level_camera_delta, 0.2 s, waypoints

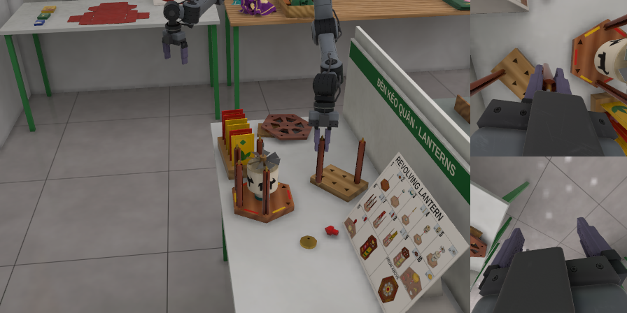R -272 812 2083, 0 100 0, -78 0 63, 94. L 273 879 1432, -4 94 -33, -99 0 12, 22. Base. Camera 1080, -1 54 84, 100 2 0

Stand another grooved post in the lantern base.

R500500500 L460500470500493500494 B500500500
